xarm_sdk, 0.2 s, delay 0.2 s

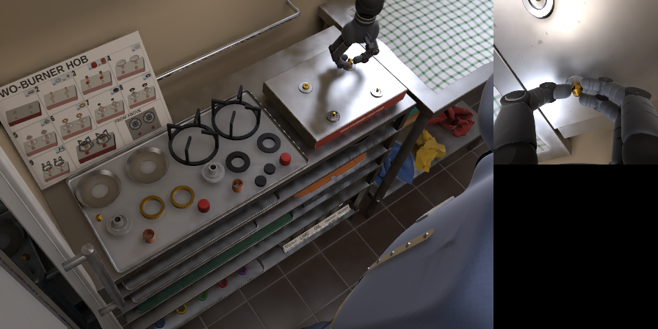R 645 -599 78, 0 0 -100, 59 80 0, 12, tips 0 -18 158, 15 17 160, -15 17 160. Base. Camera 143 457 1229, 34 -40 -85, -71 -70 4
arm.set_servo_cartesian([645.3, -598.9, 77.8, 179.8, 0.1, 143.5])
arm.set_gripper_position(68)
arm.move_thumb(0.0, -18.0, 158.2)
arm.move_index(15.2, 16.9, 160.1)
arm.move_middle(-15.2, 16.6, 159.6)
base.move(0.0, 0.0, 0.0)

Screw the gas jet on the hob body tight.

arm.set_servo_cartesian([647.0, -599.2, 78.5, 179.8, 0.2, 188.7])
arm.set_gripper_position(67)
arm.move_thumb(0.0, -17.7, 158.3)
arm.move_index(15.2, 17.6, 160.1)
arm.move_middle(-15.2, 17.1, 160.5)
base.move(0.0, 0.1, 0.0)
